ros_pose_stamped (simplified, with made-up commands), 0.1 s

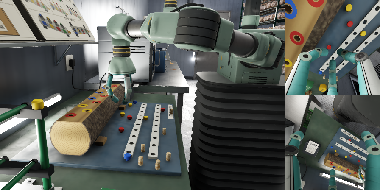R 362 -124 338, 0 0 -100, 0 100 0, 142, tips 0 -82 147, 71 41 147, -71 41 147. L 527 272 128, -1 0 -100, -42 -91 0, 26, tips 0 21 147, 18 -10 147, -18 -10 146. Base. Camera 392 957 331, 9 -96 -26, -100 -10 2
right_pose: {position: {x: 0.3617, y: -0.1239, z: 0.3378}, orientation: {x: 0.000, y: -1.000, z: -0.001, w: 0.002}}
right_gripper: {position: 0.1421}
right_thumb: {thumb_x: 0.0000, thumb_y: -0.0818, thumb_z: 0.1467}
right_index: {index_x: 0.0707, index_y: 0.0408, index_z: 0.1467}
right_middle: {middle_x: -0.0707, middle_y: 0.0408, middle_z: 0.1467}
left_pose: {position: {x: 0.5266, y: 0.2719, z: 0.1279}, orientation: {x: 0.976, y: -0.216, z: -0.003, w: 0.002}}
left_gripper: {position: 0.0257}
left_thumb: {thumb_x: 0.0000, thumb_y: 0.0211, thumb_z: 0.1469}
left_index: {index_x: 0.0180, index_y: -0.0102, index_z: 0.1466}
left_middle: {middle_x: -0.0181, middle_y: -0.0102, middle_z: 0.1463}
base: {forward: 0.0000, left: 0.0000, turn_left: 0.000}

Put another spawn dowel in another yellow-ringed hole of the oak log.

left_pose: {position: {x: 0.4900, y: 0.3351, z: 0.1094}, orientation: {x: 0.959, y: -0.284, z: -0.004, w: 0.002}}
left_gripper: {position: 0.0255}
left_index: {index_x: 0.0182, index_y: -0.0097, index_z: 0.1467}
left_middle: {middle_x: -0.0179, middle_y: -0.0099, middle_z: 0.1463}
base: {forward: 0.0001, left: 0.0000, turn_left: 0.000}
